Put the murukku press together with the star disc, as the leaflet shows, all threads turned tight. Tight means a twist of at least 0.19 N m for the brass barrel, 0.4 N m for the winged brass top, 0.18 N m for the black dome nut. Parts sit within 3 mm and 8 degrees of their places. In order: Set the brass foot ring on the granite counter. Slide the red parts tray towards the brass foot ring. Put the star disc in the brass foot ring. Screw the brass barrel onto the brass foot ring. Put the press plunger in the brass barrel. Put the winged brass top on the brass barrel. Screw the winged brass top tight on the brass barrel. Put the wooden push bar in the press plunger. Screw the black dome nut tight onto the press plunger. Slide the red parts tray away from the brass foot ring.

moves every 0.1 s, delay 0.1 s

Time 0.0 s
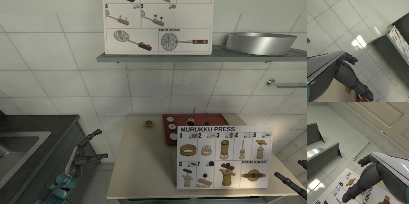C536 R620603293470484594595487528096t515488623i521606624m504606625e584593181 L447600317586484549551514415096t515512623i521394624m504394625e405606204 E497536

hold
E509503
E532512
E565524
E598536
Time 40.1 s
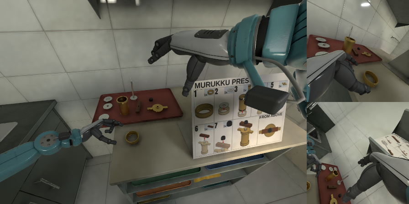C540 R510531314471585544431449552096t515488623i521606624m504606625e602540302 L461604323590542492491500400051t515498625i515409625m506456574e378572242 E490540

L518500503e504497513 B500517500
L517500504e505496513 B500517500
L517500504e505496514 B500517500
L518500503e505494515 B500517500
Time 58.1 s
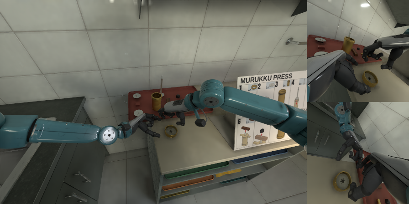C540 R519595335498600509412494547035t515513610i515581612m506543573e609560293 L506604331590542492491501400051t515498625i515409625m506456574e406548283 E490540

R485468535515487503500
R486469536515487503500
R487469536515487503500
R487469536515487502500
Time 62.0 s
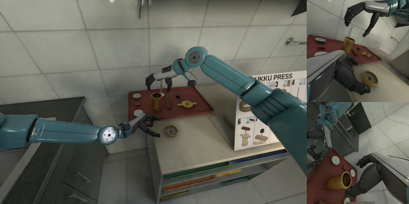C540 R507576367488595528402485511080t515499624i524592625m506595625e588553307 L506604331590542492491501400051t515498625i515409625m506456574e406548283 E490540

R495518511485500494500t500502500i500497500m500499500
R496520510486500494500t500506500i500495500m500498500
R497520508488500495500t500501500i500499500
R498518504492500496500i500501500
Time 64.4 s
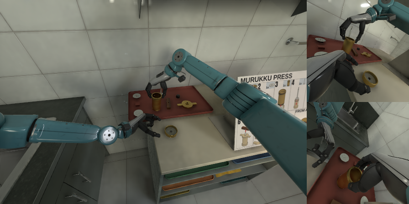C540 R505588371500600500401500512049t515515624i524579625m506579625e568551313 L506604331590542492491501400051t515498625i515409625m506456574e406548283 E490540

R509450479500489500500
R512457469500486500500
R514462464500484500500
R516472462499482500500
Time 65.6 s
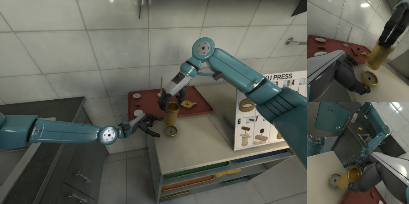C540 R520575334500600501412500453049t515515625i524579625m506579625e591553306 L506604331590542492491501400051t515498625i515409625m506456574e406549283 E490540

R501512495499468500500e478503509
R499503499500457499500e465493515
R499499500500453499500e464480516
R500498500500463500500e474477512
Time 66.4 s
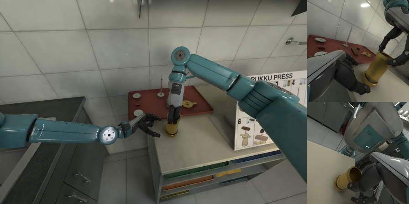C540 R522584330499600500470500405049t516514625i524579625m506578625e578549311 L506604331590542492491501400051t515498625i515409625m506456574e406548283 E490540

R499500500500500499500
R499502500501500498500e499495500
R499504500e500493500
R499504500e502494500
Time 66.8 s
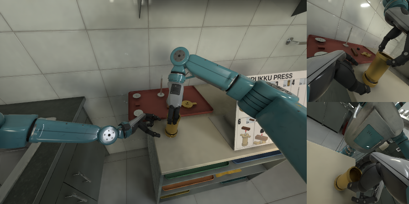C540 R521585330501600500470501405049t516514625i524579625m506578625e578549311 L506604331590542492491501400051t515498625i515409625m506456574e406548283 E490540

R500504500t501532492m499484496e502496500
R500503500e502496500
R500502499e501496500
R500502499e501496500
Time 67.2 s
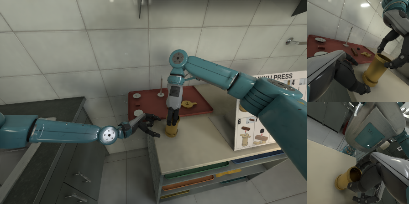C540 R521586330501600501470501405049t516514625i524579625m506578625e579546311 L506604331590542492491500400051t515498625i515409625m506456574e406548283 E490540

R500501500e501497500
hold
R500501500
hold
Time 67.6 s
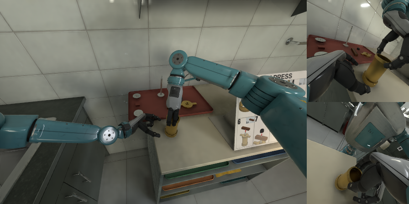C540 R521587330501600501470501405049t516514625i524578625m505578625e579545311 L506604331590542492491501400051t515498625i515409625m506456574e406549283 E490540

hold
R500503500
R500504500500504500500
R500504500500523500500
R500504500500544500500e538504487
R500504500500556500500e548502481
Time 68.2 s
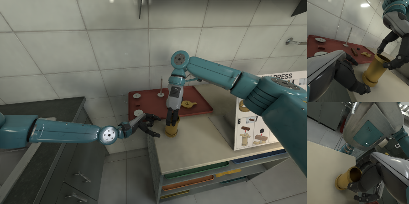C540 R521587330501600501465501407049t516514625i524578625m506578625e582546311 L506604331590542492491501400051t515498625i515409625m506456574e406549283 E490540

R500504500500558500500e548501477
R500504500500558500500e545498475
R501504500500558501500e539495475
R501504500500555501500e531493478
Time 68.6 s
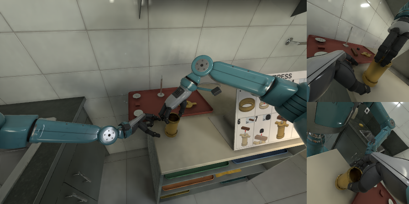C540 R521587330502600500405502468049t515514625i524578625m506578625e601546302 L506604331590542492491501400051t515498625i515409625m506456574e406549283 E490540

R501504500500551501500e521492483
R500504500500548500500
R500504499500548500500
R500504499500549500500
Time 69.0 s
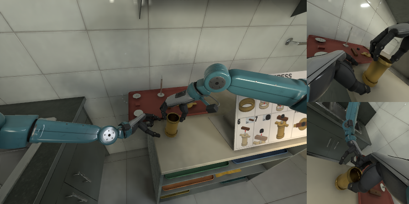C540 R521588330501600499409501541049t515514624i524578625m505578625e610542295 L506604331590542492491501400051t515498625i515409625m506456574e406549283 E490540

R500504499500552500500
R500504499500555500500
R500504499500557500500
R500504499500558500500
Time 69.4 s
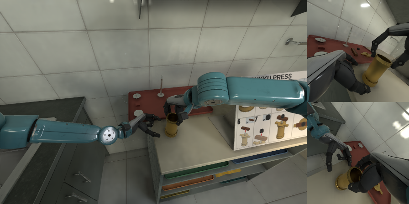C540 R521588330500600499460501592049t514514624i524578625m505578625e605542300 L506604331590542492491501400051t515498625i515409625m506456574e406549283 E490540

R500504499500558500500e448491526
R500505498500558500500e446473521
R500504498500558499500e446463515
R500504499499558499500e448461508
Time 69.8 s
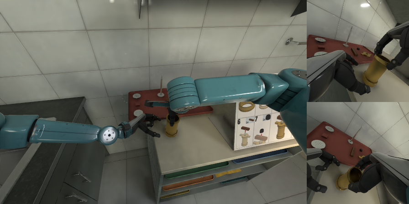C540 R521588330498600500540501592049t514514624i524578625m505578625e585537310 L506604331590542492491501400051t515498625i515409625m506456574e406549283 E490540

R499504499499558499500e452465503
R499504499500556499500e457467498
R499504499500547499500e466475496
R499504498500538500500e469471491 Le499500499
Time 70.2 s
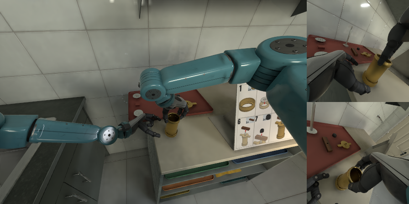C540 R521587330500600501594500533049t514514624i524578625m505578625e566522311 L506604331590542492491500400051t515498625i515409625m506456574e406549283 E490540

R499505498499534500500e461459483
R499504499500526500500e465464482
R499503500e481483490
R500504500500503501500e494496497
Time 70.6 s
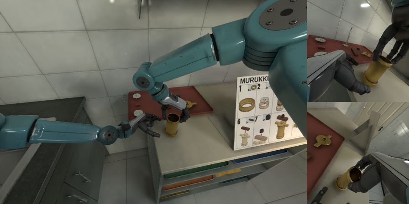C540 R522588330500600501599500485049t515514624i524578625m506578625e552507305 L506604331590542492491501400051t515498625i515409625m506456574e406549283 E490540

hold
hold
R499500500
R499497500500496500500
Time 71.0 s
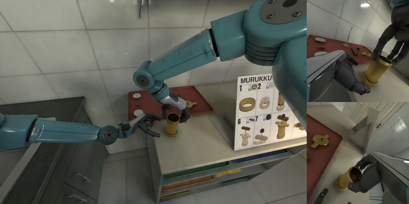C540 R522587330500600501598500483049t515514624i524578625m505578625e551505304 L506604331590542492491501400051t515498625i515409625m506456574e406549283 E490540

R500497500500477500500e511499501
R500498500500456500500e525503504
R500499500500445500500
R500499500500443500500
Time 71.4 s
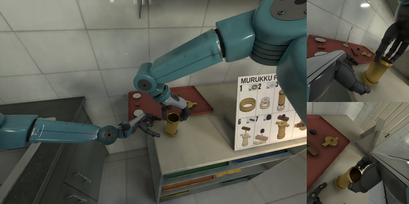C540 R522587330500600500599500515049t515514624i524578626m505578625e556506305 L506604331590542492491501400051t515498625i515409625m506456574e406549283 E490540

R500498500500443500500
R500498500500444500500
R501499500500444500500e546495489
R500499500500443500500e555506489
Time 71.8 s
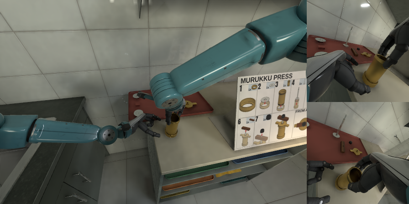C540 R521587330500600500556500583049t515514624i524578626m505578625e571503303 L506604331590542492491501400051t515498625i515409625m506456574e406549283 E490540

R500499500499443500500e564521489
R500499501499444501500e564532487
R501499501500447501500
R501499500500450500500
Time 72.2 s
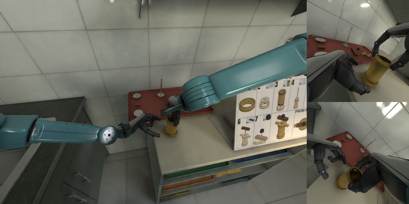C540 R521587329500600499477501597049t515514624i524578626m505578625e594510298 L506604331590542492491501400051t515498625i515409625m506456574e406549283 E490540

R500499501500455500500
R500499502499461501500
R500499502499465501500e510513498
R500499502500465500500e508526504
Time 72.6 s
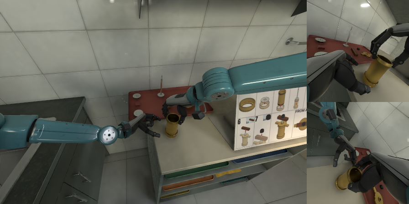C540 R521587329501600499422501562049t515514624i524578626m505578625e606515293 L506604331590542492491501400051t515498625i515409625m506456574e406549283 E490540

R500499501500463500500e505538508
R500499500500461500500e500540511
R500499500500457500500e490535515
R500499500500450500500
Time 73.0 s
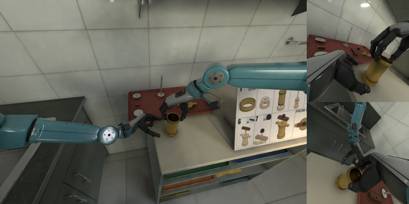C540 R521587330501600499401502515049t515514624i524578626m505578625e608529296 L506604331590542492491500400051t515498625i515409625m506456574e406549283 E490540

R499499500500445500500
R499499500500442500500
R499499499500442500500e453504524
R499499499500442499500
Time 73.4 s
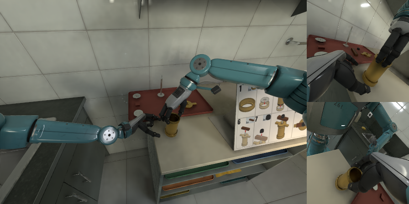C540 R522587330501600500412501452049t515514624i524578626m505578625e595538305 L506604331590542492491501400051t515498625i515409625m506456574e406549283 E490540

R499501500500453499500
R499505500500474499500
R501507500501502499500
R501506500501531498500t503533492i498482496m501485496e526499492
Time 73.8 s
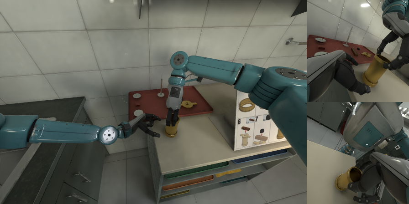C540 R521588330500600500468499405049t515514624i524578625m505578625e580539311 L506604331590542492491501400051t515498625i515409625m506456574e406549283 E490540

R501505501501550498500e543497484
R501505501500557499500e548496479
R502505501500559500500e548496475
R502505501500559500500e542492474
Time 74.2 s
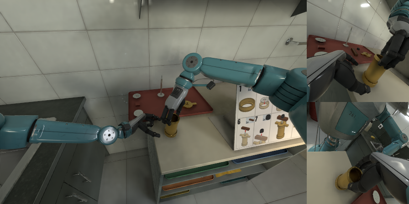C540 R521588330501600500421501439049t515514624i524578625m506578625e594538306 L506604331590542492491501400051t515498625i515409625m506456574e406549283 E490540

R502505501500556500500e533487476
R502505500500549500500
R502505500500544500500
R502505500500542500500
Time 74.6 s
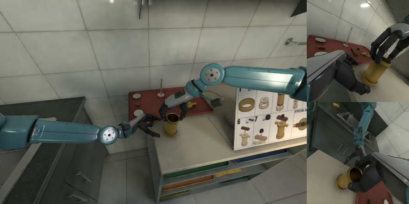C540 R521588330501600500401501512049t515514624i524578625m507578625e608533297 L506604331590542492491501400051t515498625i515409625m506456574e406549283 E490540

R502506499500542500500
R501506499500542500500
R501505499500544500500
R501505499500548500500
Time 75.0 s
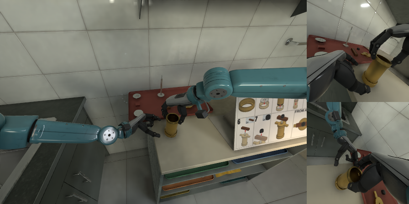C540 R521588330500600499420501560049t516514624i524578625m507578625e609529295 L506604331590542492491501400051t515498625i515409625m506456574e406549283 E490540

R501505499500552500500
R501505499500555500500
R501505499500557500500e449494526
R500505499500558499500e445495524
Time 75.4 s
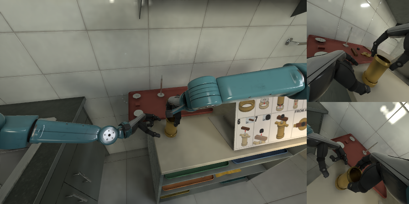C540 R521588330499600499488501599049t516514624i524578625m507578625e598528303 L506604331590542492491501400051t515498625i515409625m506456574e406549283 E490540

R500505499500558499500e443490518
R500505499500558499500e443477510
R500505499501558499500e445468502 Le500500501
R500505499501558499500e449470497 Le500498501
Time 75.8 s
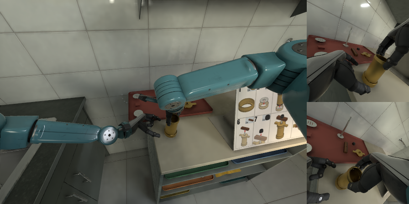C540 R521589330499600499557502582049t515514624i524578625m507578625e576523310 L506605331590542492491501400051t515498625i515409625m506456574e406550283 E490540

R500505500501552499500e459478495
R500505500501542500500e473493498
R500505500501535500500e479494497
R501505500500531500500e470479489
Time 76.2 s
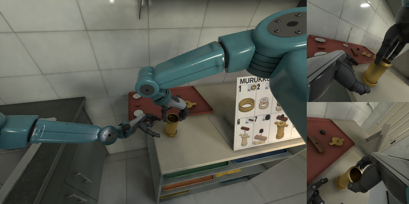C540 R521588330499600500599501513049t515514624i524578625m507578625e560514309 L506604331590542492491501400051t515498625i515409625m506456574e406549283 E490540

R500505500501521499500e472476486
R500504501501510500500e485491494
Re496499499
hold
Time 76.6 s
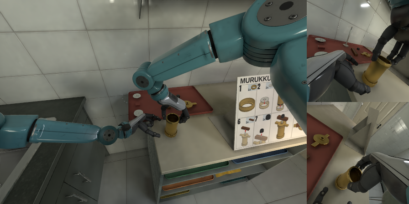C540 R521588330500600501599500484049t516514624i524578625m507578625e551506305 L506604331590542492491501400051t515498625i515409625m506456574e406549283 E490540

hold
R500500501
R501497501501496499500
R501497501501477499500e511498500
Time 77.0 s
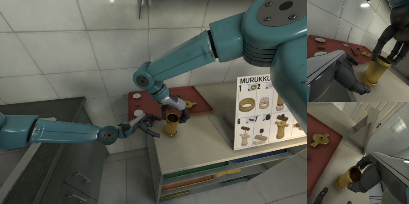C540 R521588330499600500598501483049t516514625i524578625m507578625e551506304 L506604331590542492491501400051t515498625i515409625m506456574e406549283 E490540

R501498501501456500500e525501503
R502499501501445500500
R501498501501443500500
R500498500500443500500
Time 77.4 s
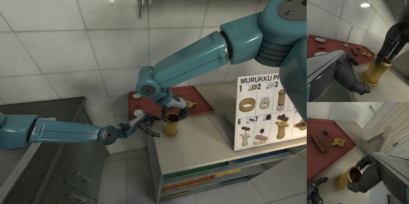C540 R521588330499600500594501535049t516514625i524578625m506578625e559506305 L506604331590542492491501400051t515498625i515409625m506456574e406549283 E490540

R500499500500443500500
R501499500500444500500e547498490
R500499500500444500500e557511491
R500499500500443500500
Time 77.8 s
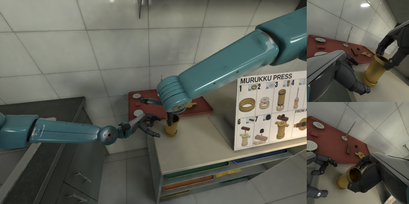C540 R521588330500600500547500588049t516514625i524578625m506578625e575503302 L506604331590542492491501400051t515498625i515409625m506456574e406549283 E490540

R501499501499443501500e563527485
R501499501499447501500
R501499501500451501500
R501499501500456500500
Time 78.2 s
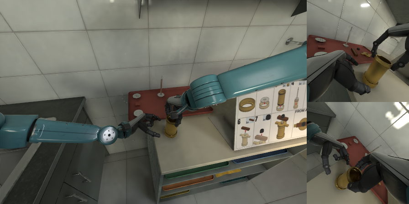C540 R521588329501600499459501591049t516514625i524578625m506578625e599512296 L506604331590542492491501400051t515498625i515409625m506456574e406549283 E490540

R500499501500461500500
R500499502500465501500e510514498
R500499502499465501500e511528503
R500499501499463500500e505539508
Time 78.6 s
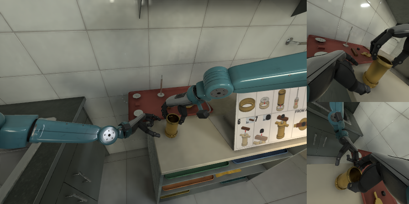C540 R521588329501600499418502558049t516514625i524578625m506578625e606517293 L506604331590542492491501400051t515498625i515409625m506456574e406549283 E490540

R500499500500461500500e500539511
R500499500500457500500e491537515
R500499500500450500500
R499499500500444500500t501533492
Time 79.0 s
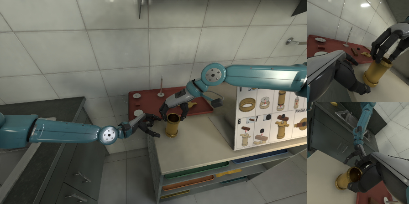C540 R522587330502600499400502499049t516514625i524578625m506578625e606532298 L506604331590542492491501400051t515498625i515409625m506456574e406548283 E490540

R499499500500442500500
R499499499500442500500e451504525
R499499499500442500500
R499501500500453499500
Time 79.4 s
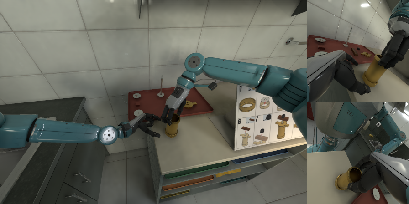C540 R522588330501600500432500427049t515514624i524578625m506578625e591538307 L506604331590542492491501400051t515498625i515409625m506456574e406548283 E490540

R499505500500474499500
R500507500501502499500e501499500
R500506500501531498500e525497492
R501505501501550498500e542498485
